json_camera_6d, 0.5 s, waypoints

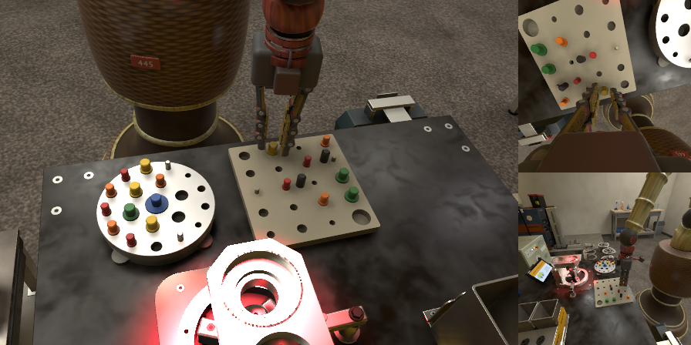R 24 -56 705, -8 64 76, -100 -3 -8, 24. Base. Camera 547, 8 -64 -76
{"arm": {"position": [0.024, -0.056, 0.705], "rotation": [0.026, 0.764, -0.645, -0.996, -0.032, -0.079], "gripper": 0.024}, "base": [0.000, 0.000, 0.000]}

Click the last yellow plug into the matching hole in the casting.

{"arm": {"position": [0.023, -0.051, 0.711], "rotation": [0.026, 0.766, -0.642, -0.996, -0.035, -0.083], "gripper": 0.000}, "base": [0.000, 0.001, 0.000]}
